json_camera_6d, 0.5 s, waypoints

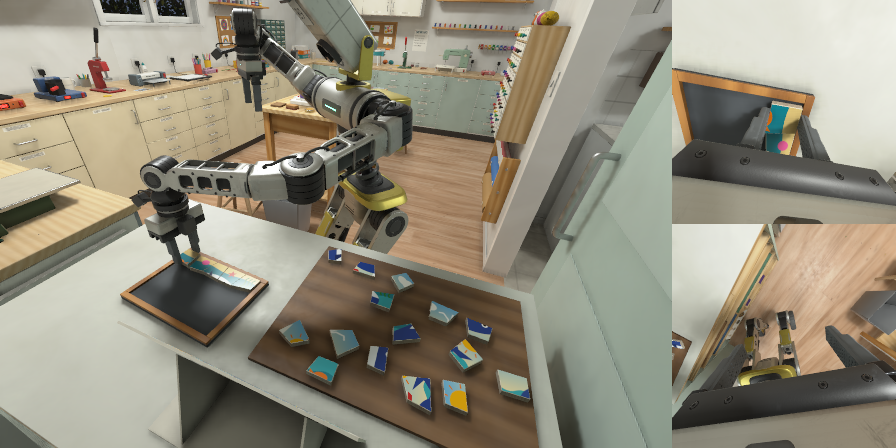R -258 -376 937, -4 83 55, -46 -50 73, 110. L -362 71 731, -4 83 55, 49 -47 74, 40. Base. Camera 510, 4 -83 -55
{"right": {"position": [-0.258, -0.376, 0.937], "rotation": [-0.887, 0.226, -0.403, -0.461, -0.505, 0.730], "gripper": 0.110}, "left": {"position": [-0.362, 0.071, 0.731], "rotation": [-0.872, -0.296, 0.390, 0.488, -0.466, 0.738], "gripper": 0.040}, "base": [0.000, 0.000, 0.000]}

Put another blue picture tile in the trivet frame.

{"right": {"position": [-0.257, -0.376, 0.937], "rotation": [-0.887, 0.226, -0.403, -0.461, -0.505, 0.730], "gripper": 0.110}, "left": {"position": [-0.362, 0.077, 0.736], "rotation": [-0.872, -0.296, 0.390, 0.488, -0.466, 0.738], "gripper": 0.034}, "base": [0.000, 0.000, 0.000]}
